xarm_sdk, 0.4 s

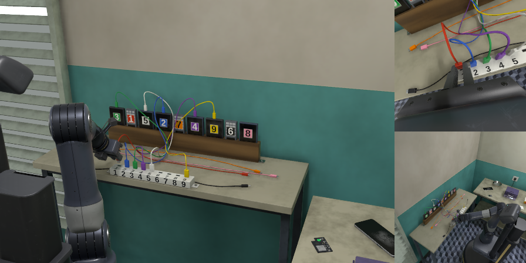R 456 123 918, 69 -4 -72, -6 -100 0, 15. Base. Camera -868 -686 1639, 87 32 -38, 34 -94 -2
arm.set_servo_cartesian([456.3, 122.9, 918.3, -179.8, -43.7, -3.7])
arm.set_gripper_position(113)
base.move(0.0, 0.0, 0.0)

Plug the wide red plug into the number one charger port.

arm.set_servo_cartesian([457.1, 122.7, 913.2, -180.0, -45.3, -1.5])
arm.set_gripper_position(3)
base.move(-0.1, 0.0, 0.0)
